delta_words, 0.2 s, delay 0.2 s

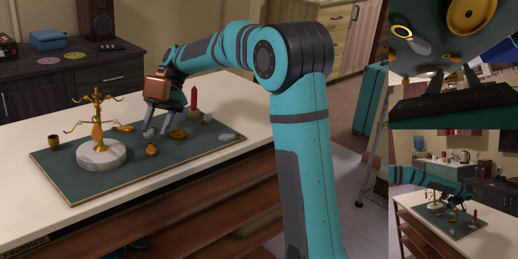R -96 550 1038, -28 67 -69, 93 0 -37, 48. Camera 615, 1 47 88, 100 -3 0

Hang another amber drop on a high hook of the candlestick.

R right 1 down 9 near 8 tipnear 2 ccw 9
